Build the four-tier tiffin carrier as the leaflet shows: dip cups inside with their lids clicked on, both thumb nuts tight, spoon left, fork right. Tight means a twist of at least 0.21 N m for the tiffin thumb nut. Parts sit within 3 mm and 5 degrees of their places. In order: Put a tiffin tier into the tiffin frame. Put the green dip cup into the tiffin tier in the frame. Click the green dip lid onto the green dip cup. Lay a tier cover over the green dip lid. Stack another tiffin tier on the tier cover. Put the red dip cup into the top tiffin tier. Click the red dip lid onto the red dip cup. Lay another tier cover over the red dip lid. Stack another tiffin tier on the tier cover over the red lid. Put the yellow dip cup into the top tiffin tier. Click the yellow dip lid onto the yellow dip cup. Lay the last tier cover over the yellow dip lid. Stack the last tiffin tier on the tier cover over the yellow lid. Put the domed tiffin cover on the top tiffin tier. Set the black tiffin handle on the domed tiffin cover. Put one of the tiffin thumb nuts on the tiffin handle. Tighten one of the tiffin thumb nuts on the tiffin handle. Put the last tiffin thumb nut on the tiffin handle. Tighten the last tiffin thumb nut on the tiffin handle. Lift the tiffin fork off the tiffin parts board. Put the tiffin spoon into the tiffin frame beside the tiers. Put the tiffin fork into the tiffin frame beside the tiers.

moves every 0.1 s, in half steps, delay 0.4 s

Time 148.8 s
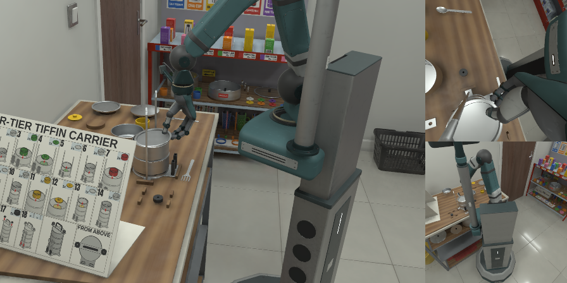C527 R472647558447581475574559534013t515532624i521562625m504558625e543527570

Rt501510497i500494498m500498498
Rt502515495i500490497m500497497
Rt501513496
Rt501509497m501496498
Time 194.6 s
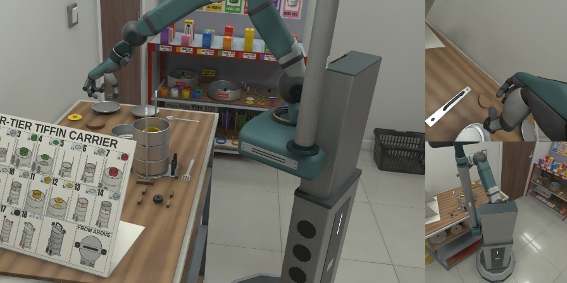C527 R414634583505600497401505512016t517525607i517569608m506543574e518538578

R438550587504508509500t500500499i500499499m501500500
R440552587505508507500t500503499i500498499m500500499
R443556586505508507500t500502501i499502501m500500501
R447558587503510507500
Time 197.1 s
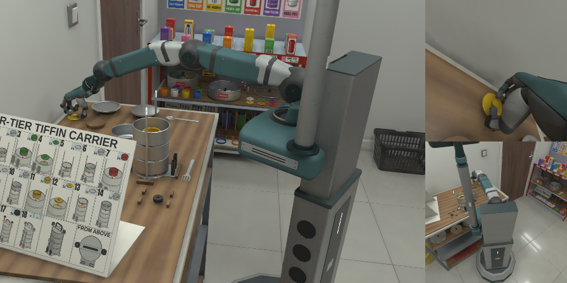C527 R375676638493600502406493534012t517528606i518567608m506543574e486598603

Ri501495500
Ri500499500
Rt500501500
R500502500t500498500i500498499
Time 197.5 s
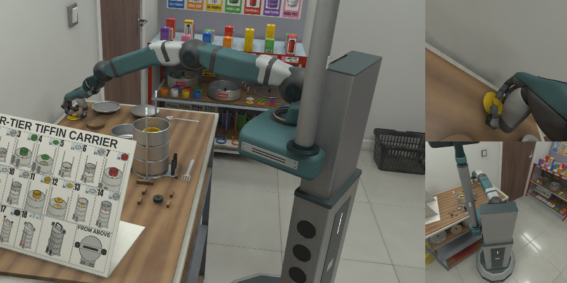C527 R375676638493600502406493534007t517531606i518563608m506543574e486598603

Rt500500499i500495498m500500498
Ri501495498m500500497
Rt501502499m500500497
Rt501503500m500500497
Ri500497499m500500497
Rm500500497
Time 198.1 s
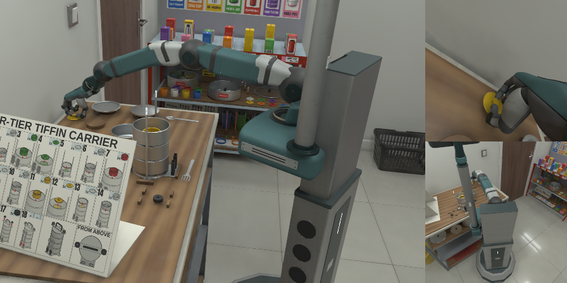C527 R375676638493600502406493534004t517532605i518560608m506543573e486598603

R500500500t500502499m500500497
R500494500
R500486500i501496499m500500497
R506470493
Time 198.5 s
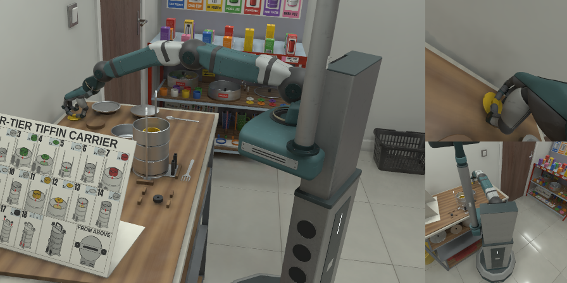C527 R375676638493600502406493534003t518533606i518559608m506543569e486598603

R516456485498498498500
R534444464497498493500
R551440445496496491500
R562440431496496491500
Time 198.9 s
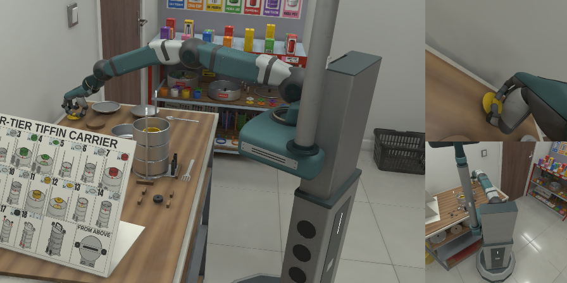C527 R375673637493600502406493534003t518533606i518559608m506543565e486595602

R567444428496494491500
R567448426496494491500
R568450422496492491500
R568452421497492493500
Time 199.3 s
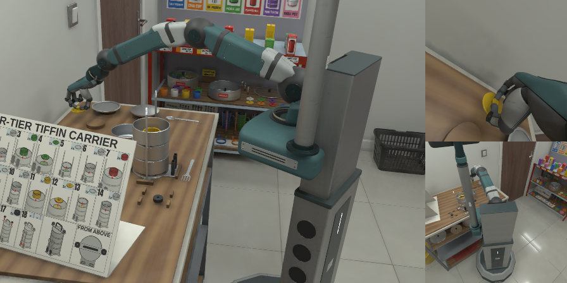C527 R385662627498600500405498532003t518533606i519559608m506543565e492574598

R568454421499490496500
R570456421499490496500
R571460419499490496500
R571462417498488498500
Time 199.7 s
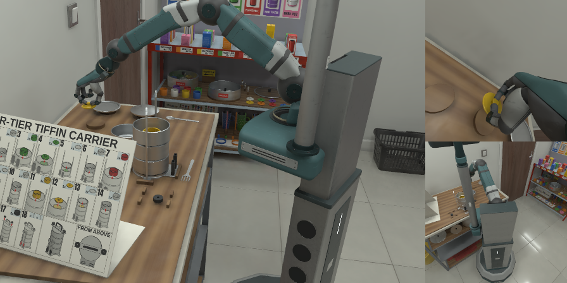C527 R399651612502600498404503527003t518533606i519559608m506543565e502555590

R571464417500486500500
R573466416500486500500
R573470416500486500500
R575474416500484502500
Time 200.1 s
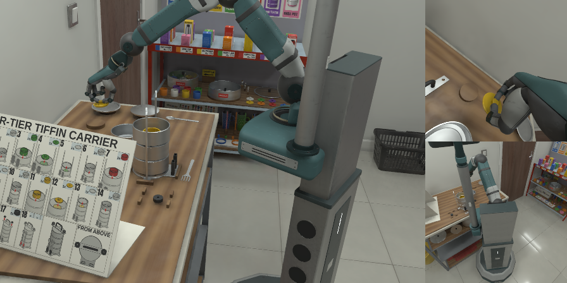C527 R412644598503600498402504520003t518533606i519559608m506543565e511545585

R576476414501484504500
R575482416499482504500
R574488420499482504500
R569494427499484504500
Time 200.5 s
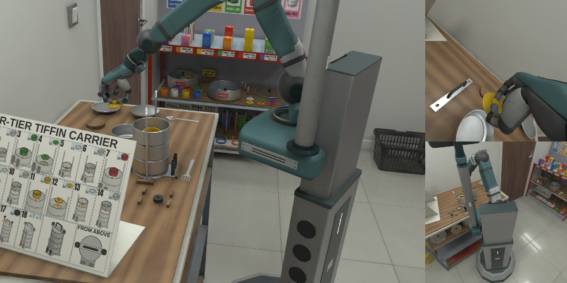C527 R427637582502600499401502510003t518533606i519559608m506543565e525534578

R561498433499486504500
R558502441499486504500
R554506446499486504500
R549510453497488503500
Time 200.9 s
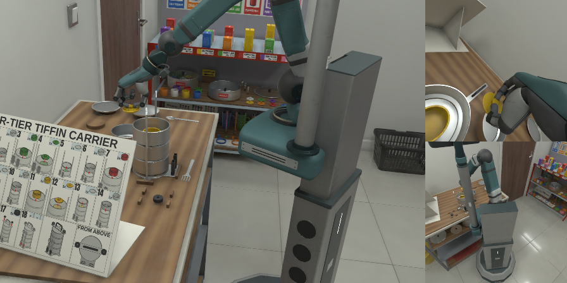C527 R443634567498600499400498498003t518533606i519559608m506543565e540528574

R539510459498490502500
R524506474
hold
hold
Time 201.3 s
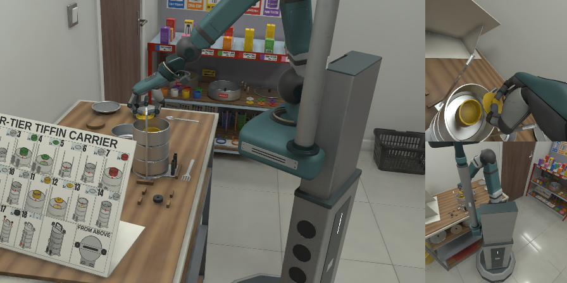C527 R455635555494600498401494488003t518533606i519559608m506543565e551525572

hold
hold
hold
hold
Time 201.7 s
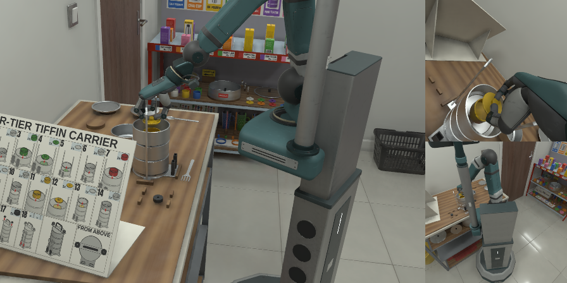C527 R458636552494600498401494485003t518533606i519559608m506543565e553525572

R500518500499500504500
R502536500499500506500
R502540500
R500530500500500502500
R502522500
R502518500
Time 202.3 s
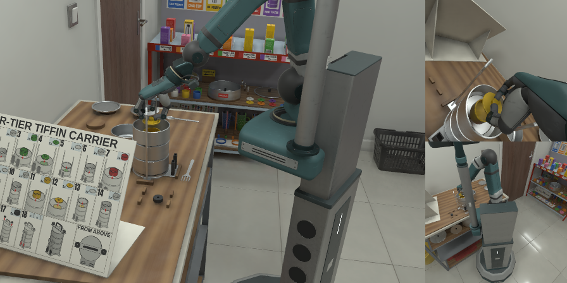C527 R458638552493600497401492485003t518533606i519559608m506543565e550525571

R500516500
R500520500
R500520500
R500516500
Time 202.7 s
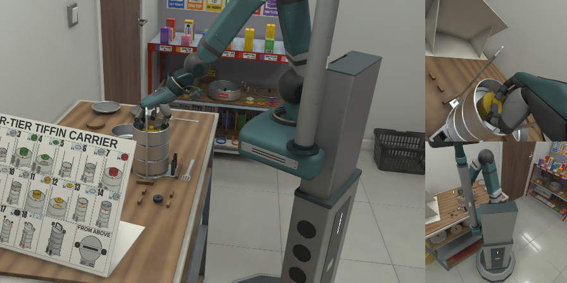C527 R458644552491600497402491485003t518534605i519559608m506543565e546526571

R500510500
R500502500
R500494502
R500490502
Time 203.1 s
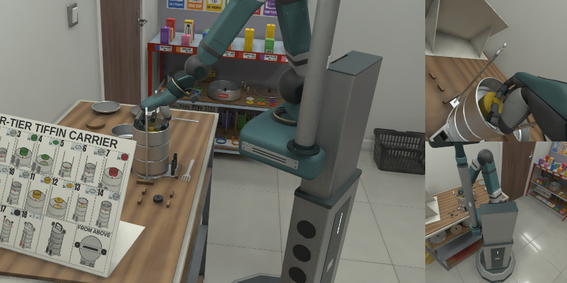C527 R458645551491600497402490485002t518534604i519560607m506543565e545526570

R502490500
R500494500
R500498500
hold
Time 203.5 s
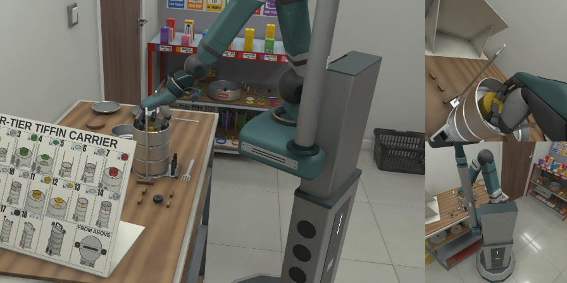C527 R458644551491600497401491485003t518534605i519560608m506543565e546526571

hold
hold
hold
R500506500
